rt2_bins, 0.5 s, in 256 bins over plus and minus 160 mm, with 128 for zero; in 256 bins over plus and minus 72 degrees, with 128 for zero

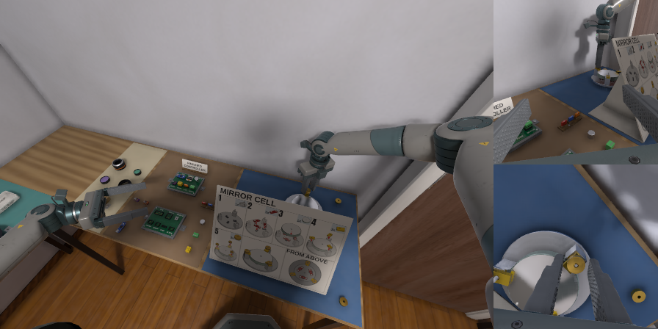R 662 -233 842, 0 0 -100, 41 -91 0, 34. L 503 379 971, 43 -89 -16, -86 -46 22, 128. Base. Camera 135 6 1568, 67 3 -74, 5 -100 0

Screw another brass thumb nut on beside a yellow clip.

0 122 114 144 128 128 208 186 128 128 128 128 128 128 0 128 128 128
